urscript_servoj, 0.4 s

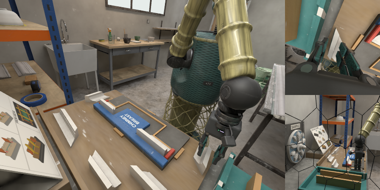R joints 146 -3 11 107 -5 -39 41, 713 -107 77, 0 0 -100, -44 -90 0, 36. Torso joints 538. Camera 1048 -313 447, -86 -11 -49, -18 98 8
servoj([2.5510, -0.0541, 0.1843, 1.8659, -0.0934, -0.6847, 0.7147])
rq_move(173)
set_torso([0.538])

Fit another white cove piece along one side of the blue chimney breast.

servoj([2.5402, -0.0575, 0.1829, 1.8684, -0.0930, -0.6698, 0.7155])
